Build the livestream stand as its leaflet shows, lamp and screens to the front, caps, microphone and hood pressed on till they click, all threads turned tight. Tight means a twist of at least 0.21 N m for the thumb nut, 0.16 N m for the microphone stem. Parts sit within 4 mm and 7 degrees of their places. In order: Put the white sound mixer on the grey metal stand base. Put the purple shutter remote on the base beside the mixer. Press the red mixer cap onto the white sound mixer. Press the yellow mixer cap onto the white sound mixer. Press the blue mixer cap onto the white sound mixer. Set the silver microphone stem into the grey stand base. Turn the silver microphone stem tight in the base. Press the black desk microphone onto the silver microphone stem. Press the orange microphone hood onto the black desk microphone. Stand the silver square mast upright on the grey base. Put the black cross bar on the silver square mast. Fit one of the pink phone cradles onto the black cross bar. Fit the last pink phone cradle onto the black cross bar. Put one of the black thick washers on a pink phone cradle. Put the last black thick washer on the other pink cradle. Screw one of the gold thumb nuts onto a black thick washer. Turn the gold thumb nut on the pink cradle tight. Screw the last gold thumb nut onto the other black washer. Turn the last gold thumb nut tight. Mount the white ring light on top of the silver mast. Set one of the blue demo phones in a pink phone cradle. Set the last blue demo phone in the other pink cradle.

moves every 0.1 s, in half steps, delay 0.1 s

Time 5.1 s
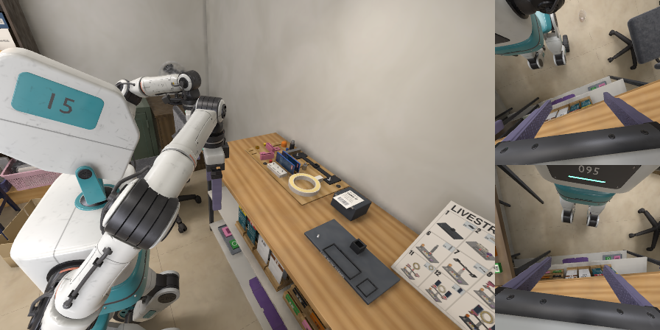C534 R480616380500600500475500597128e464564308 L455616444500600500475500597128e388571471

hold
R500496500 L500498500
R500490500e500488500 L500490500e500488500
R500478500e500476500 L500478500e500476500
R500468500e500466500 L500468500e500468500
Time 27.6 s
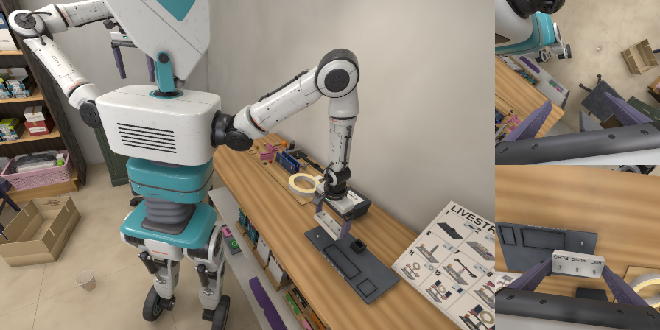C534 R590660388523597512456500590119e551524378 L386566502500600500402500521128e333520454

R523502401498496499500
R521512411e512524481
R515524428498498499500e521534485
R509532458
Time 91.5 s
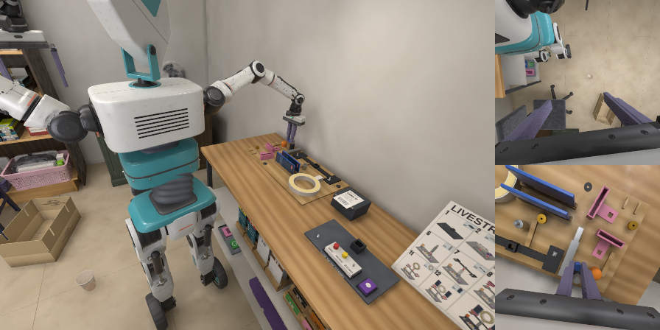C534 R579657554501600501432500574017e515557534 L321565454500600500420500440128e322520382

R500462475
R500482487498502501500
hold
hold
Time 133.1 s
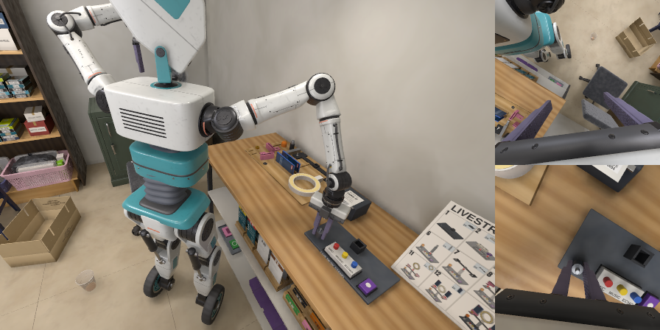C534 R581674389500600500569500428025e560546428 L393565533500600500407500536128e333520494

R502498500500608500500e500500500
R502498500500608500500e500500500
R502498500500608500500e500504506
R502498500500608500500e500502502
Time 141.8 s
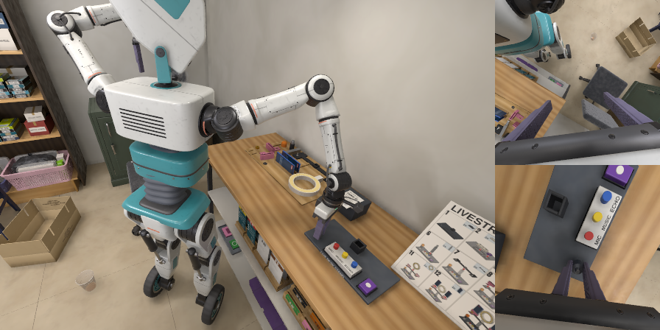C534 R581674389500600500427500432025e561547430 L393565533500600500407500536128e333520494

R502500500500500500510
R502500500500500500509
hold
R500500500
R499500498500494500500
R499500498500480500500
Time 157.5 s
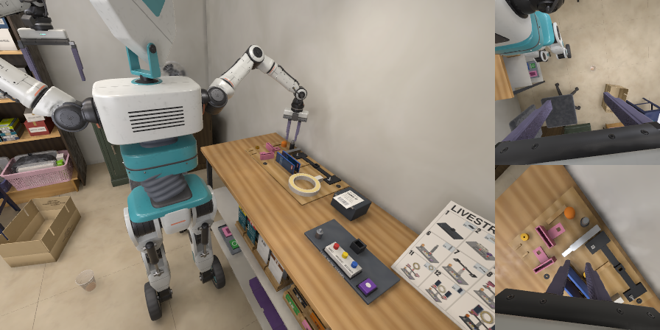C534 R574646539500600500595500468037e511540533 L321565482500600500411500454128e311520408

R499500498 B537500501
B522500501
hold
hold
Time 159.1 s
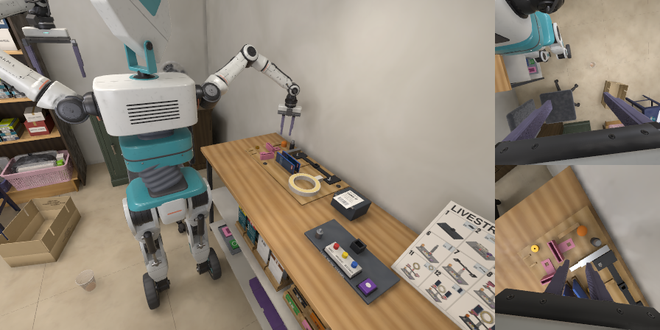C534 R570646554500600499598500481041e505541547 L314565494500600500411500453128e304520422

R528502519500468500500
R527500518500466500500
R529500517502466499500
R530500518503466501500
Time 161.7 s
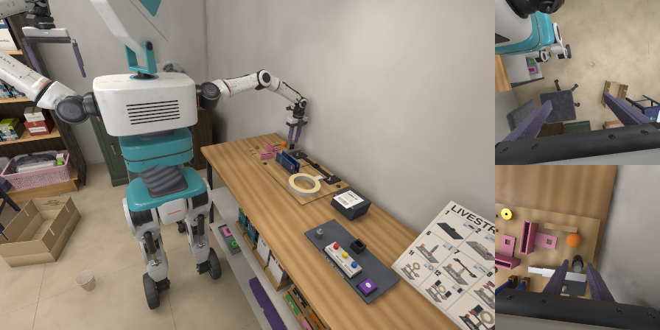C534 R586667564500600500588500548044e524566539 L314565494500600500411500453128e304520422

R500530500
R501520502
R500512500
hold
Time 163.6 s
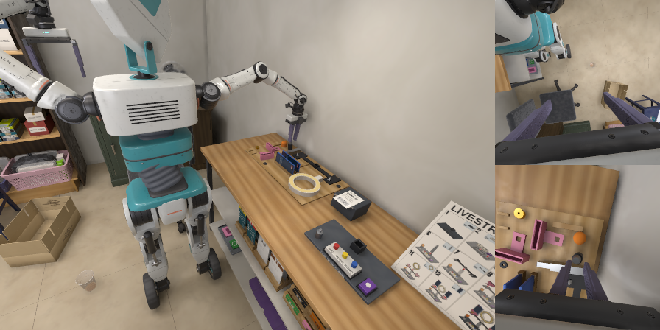C534 R583658559500600501587499549024e519558542 L314566494500600500411500453128e304520422

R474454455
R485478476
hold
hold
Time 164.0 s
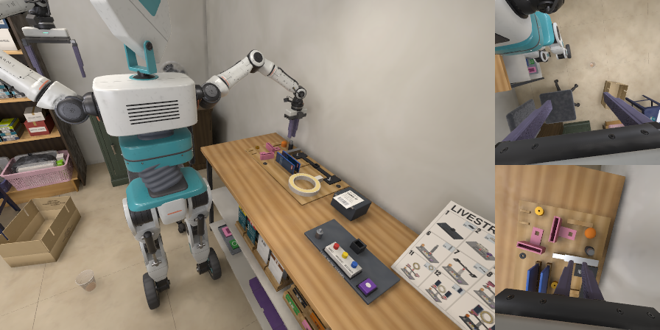C534 R579649552500600501586499551020e513546543 L314566493500600500411500453128e304520422

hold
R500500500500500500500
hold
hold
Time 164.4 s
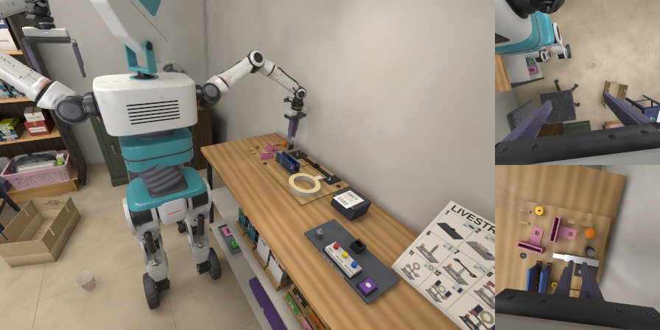C534 R579650552500600500586500551020e513546543 L314565493500600500411500453128e304520422

hold
R505498509500494500505
R509494518500488500515
R515492528500482500500
R519492537500478500513
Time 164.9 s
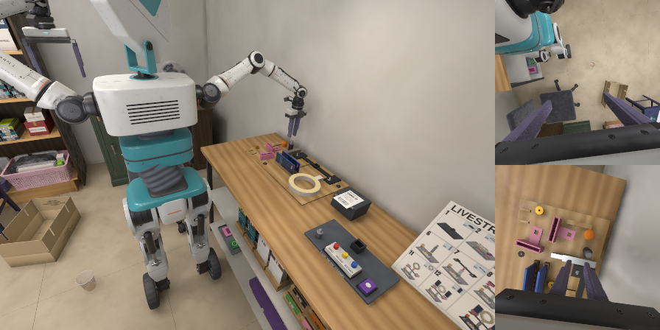C534 R580649555500600500583500556036e514547543 L314565493500600500411500453128e304520422

R519506537500478500500
R516524530500480500500
R511530517500488500500
R505526506
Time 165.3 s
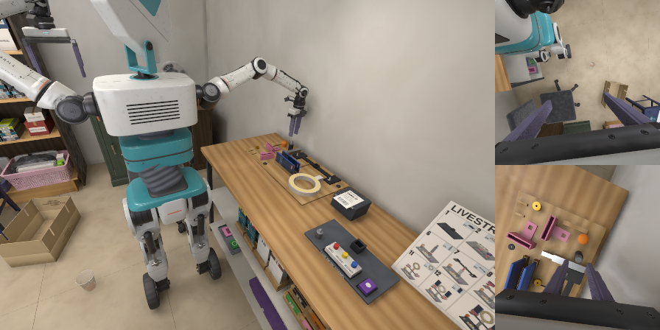C534 R584651562500600500573500568044e517553542 L314565494500600500411500453128e304520422

R501514502
hold
hold
hold
hold
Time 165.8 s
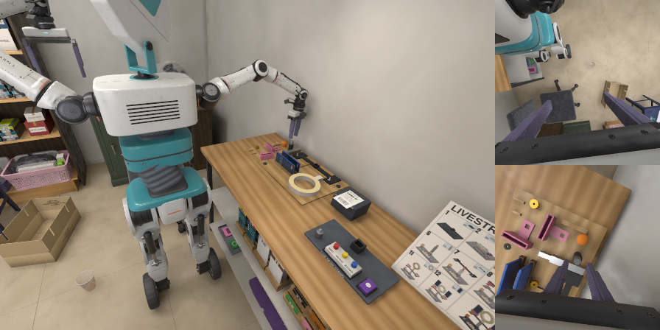C534 R584654562500600500573500569044e519556542 L314565494500600500411500453128e304520422

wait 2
R500512500
R500526500
R500538500
R500544500
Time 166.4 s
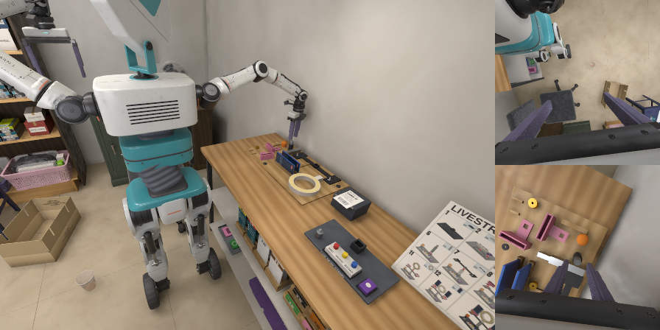C534 R584657562500600500573500569044e519557542 L314566493500600500411500453128e304520422

R500544500
R500540500
R500538500
R500538500
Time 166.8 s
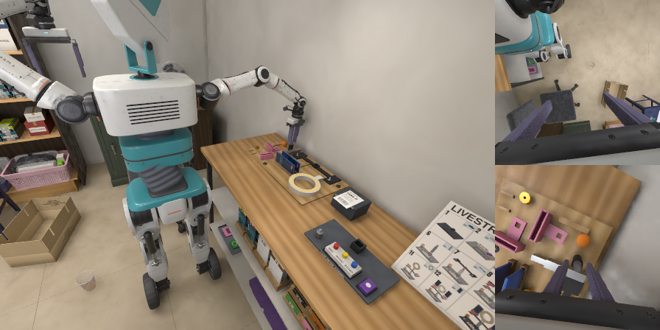C534 R584666562500600500573500569044e522563540 L314565494500600500411500453128e304520422

R501530502
R500522500
R500510500
hold
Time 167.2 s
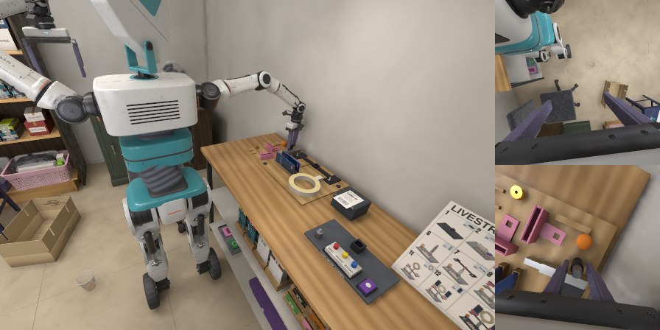C534 R584673562500600500573500569044e524567539 L314565494500600500411500453128e304520422

R500500500
R500500500500500500476
hold
hold
hold
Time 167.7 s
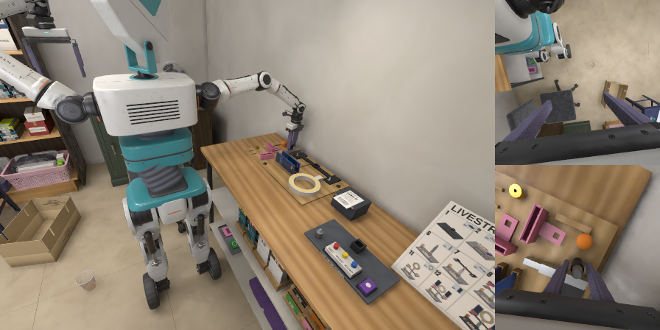C534 R584673562500600500573500569036e524568539 L314565494500600500411500453128e304520422

hold
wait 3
R498482501
R496460497
R490436485500498500500
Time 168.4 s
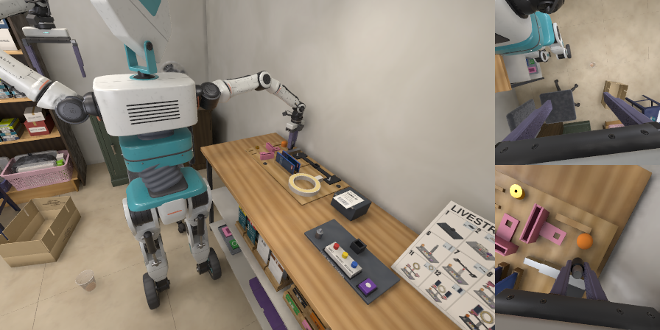C534 R584672562500600500573500569029e524566539 L315565494500600500411500453128e304520422

R483420471
R475420456498496501500
R472432449498494501500
R476452458e478446496
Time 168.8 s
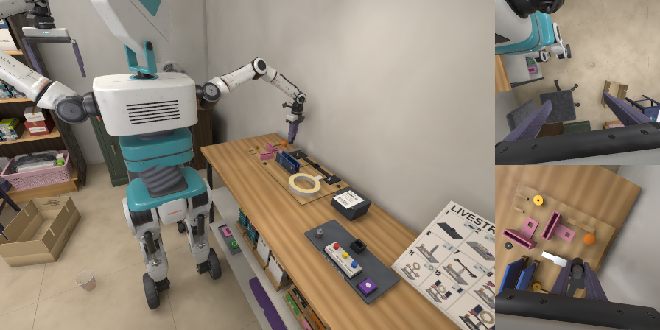C534 R581656556500600500571500570029e516552543 L314565494500600500411500453128e304520422

R484470472498498501500
R493488486
hold
R500500500
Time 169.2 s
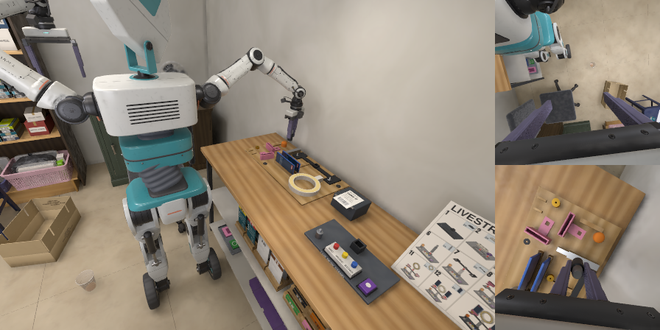C534 R577649550500600500570500571029e512543542 L314565493500600500411500453128e304520422

R500500500
hold
B500500495
B500500485
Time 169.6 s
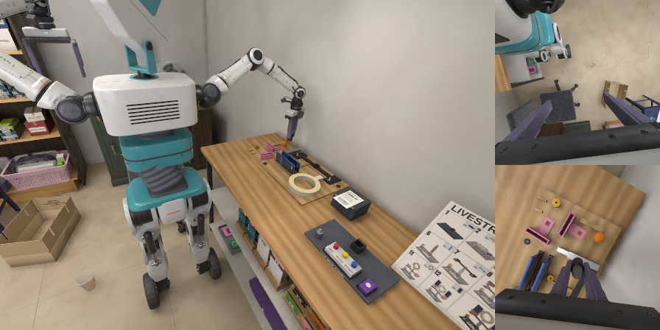C534 R577649549500600500570500571029e512544542 L314565494500600500411500454128e304520422

B500500474
R502500499 B500500465
L501500502 B500500456
R501500497 L501500502 B500500447
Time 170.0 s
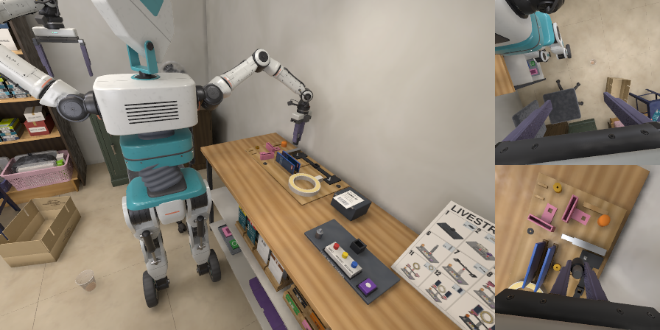C534 R585649535500600500576500565029e519544535 L319565503500600500408500462128e302520431

B500500440
R502500499 B500500434
B500500429
B500500425
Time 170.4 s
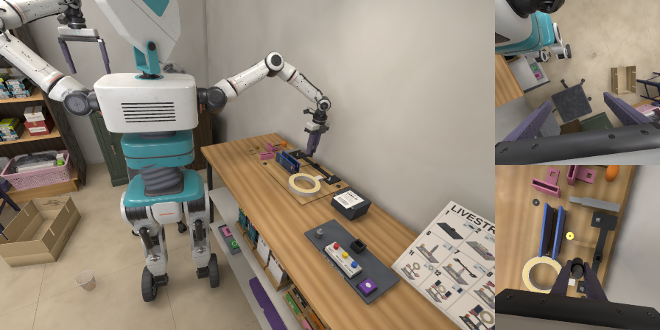C534 R598649500500600500587500549029e533544514 L331565521500600500402500480128e300520452

L501500501 B500500424
B500500423
L500500500 B500500424
R499500497 B500500426
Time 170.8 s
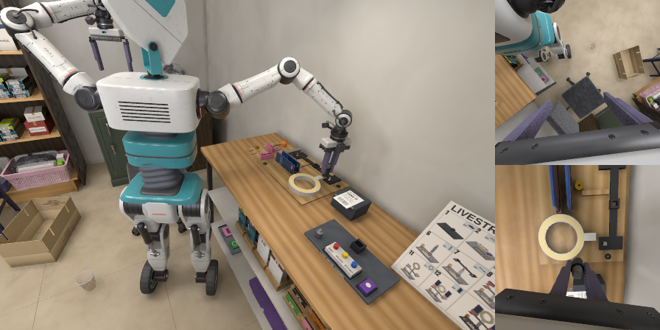C534 R605649455500600500596500527029e544544485 L350565539500600500400500504128e304520480

B500500430
R500500500 B500500434
B500500440
R499498502 L498500499 B500500448
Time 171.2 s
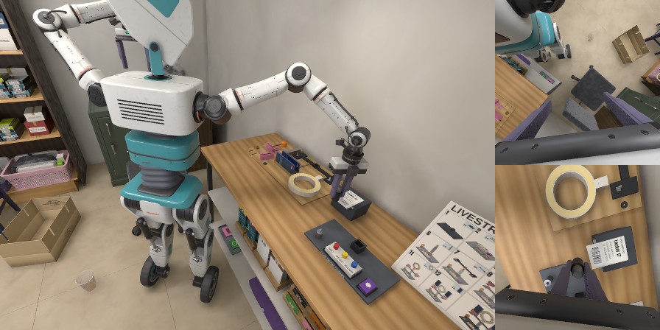C534 R601649415500600500600500505029e549544456 L370565551500600500403500525128e313520504

R499498502 B500500457
B500500466
R499500502 B500500475
R501500502 B500500486
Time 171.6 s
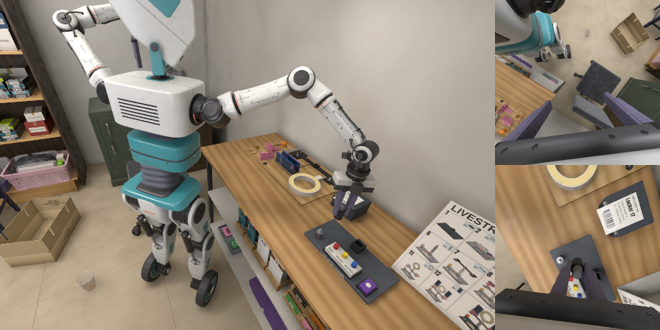C534 R595649392500600500600500493029e548544438 L383565556500600500407500537128e321520517

R502498502 L498500500
R500498502
hold
hold
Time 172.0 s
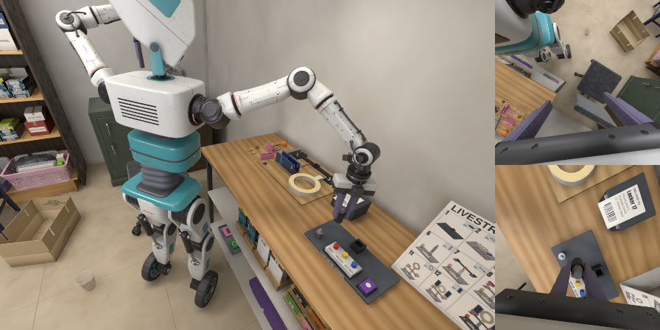C534 R594649390500600500600500491029e548544435 L384565557500600500408500539128e323520520

R480500500500498500500
R457502499500496500500
R443512498500494500500
R437524497500492500500
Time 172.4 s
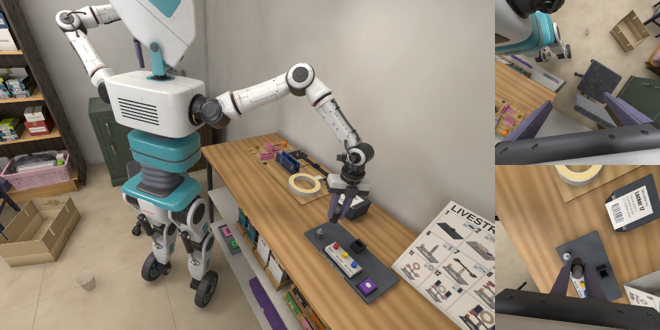C534 R588649390500600500600500494029e546541436 L384565557500600500408500539128e323520520

R460532497
R486532499
R496522499
R500506500
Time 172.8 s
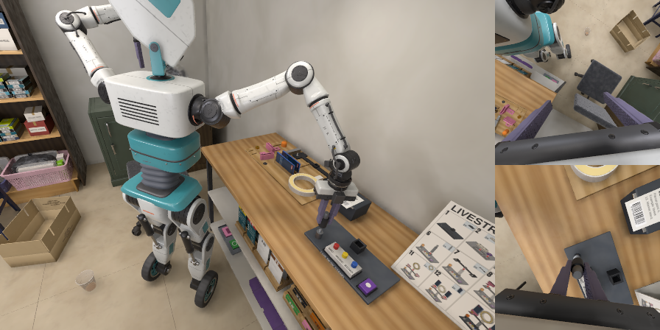C534 R581656389500600500600500496029e546539435 L384565557500600500408500539128e323520520

hold
hold
hold
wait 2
R500506498
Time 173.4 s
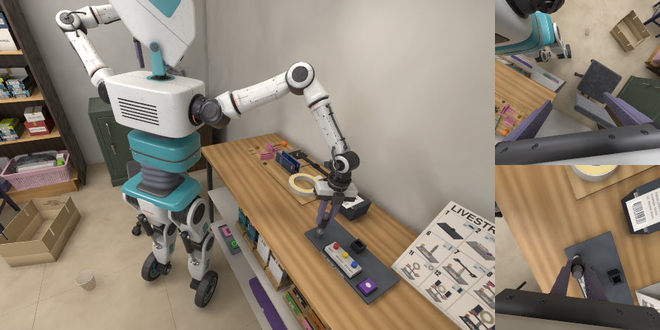C534 R581656389500600500600500496029e546540434 L384565557500600500408500539128e323520520

R501514496502500502500
R500516498
R500514500
R500514500
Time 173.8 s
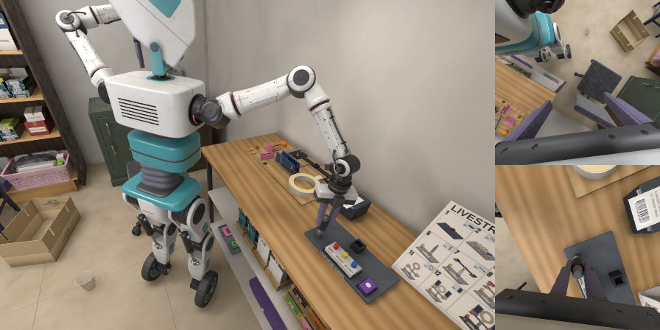C534 R581659389499600501600501496029e547542433 L384565557500600500408500539128e323520520

R500514500
R500512500
R500510500
R500508500
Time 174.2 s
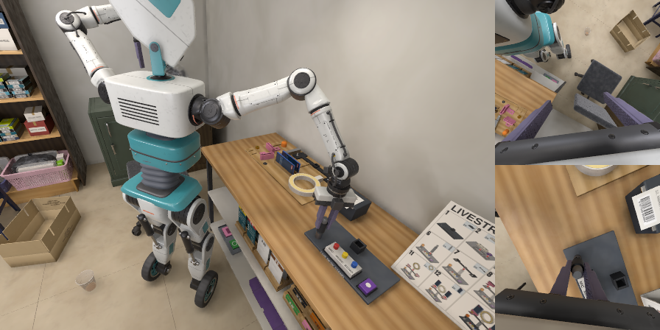C534 R581662389499600501600501496029e547544432 L384565557500600500408500539128e323520520

R500508500
R500510500
R500510500
R500510500
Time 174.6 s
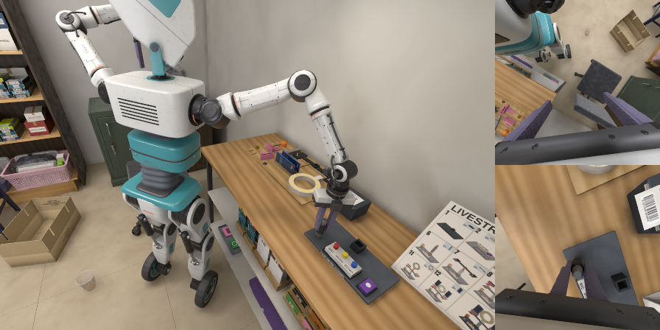C534 R581664389499600501600501496029e548545431 L384565557500600500408500539128e323520520

R500514500
R500518500
R500524500
R500526500
